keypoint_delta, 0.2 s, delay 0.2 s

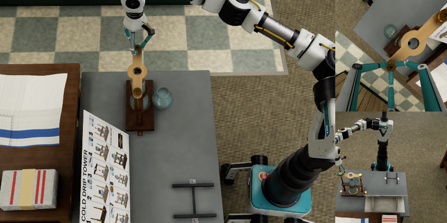R -81 1297 910, 0 100 0, -96 0 -27, 22, tips 0 -17 198, 16 9 199, -15 9 198. Camera 1614, 3 90 44, 100 -3 0

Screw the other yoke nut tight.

R500499500487501527515501473t500499500i502501500m499501500
